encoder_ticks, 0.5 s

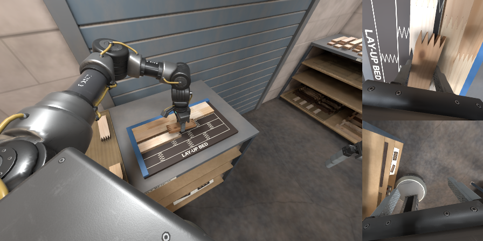R joints 119 42 -121 108 -73 17 152, 506 -329 232, 0 0 -100, 0 -100 0, 110. L joints 91 34 -110 95 -71 0 111, 533 268 72, 0 0 -100, 65 76 -1, 47. Torso joints 803. Base. Head 29 49. Camera 119 38 646, 58 32 -75, 48 -88 0
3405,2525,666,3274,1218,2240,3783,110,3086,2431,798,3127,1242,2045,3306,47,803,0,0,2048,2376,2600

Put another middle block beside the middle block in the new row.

3403,2526,665,3275,1219,2239,3783,110,3078,2320,801,2972,1244,2087,3347,33,804,0,0,2048,2375,2600
